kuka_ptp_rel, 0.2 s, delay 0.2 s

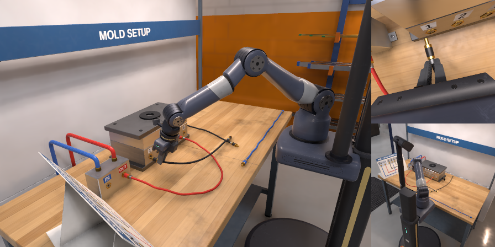R joints -47 66 49 -19 53 56, 551 449 58, 34 -1 -94, 1 -100 1, 10. Torso joints 588. Base. Camera -2 1139 588, 49 -78 -39, -85 -52 -3

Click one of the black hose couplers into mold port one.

PTP_REL {A1 0.35, A2 -0.08, A3 0.16, A4 0.06, A5 -0.17, A6 -0.35}
GRIP(0.4)
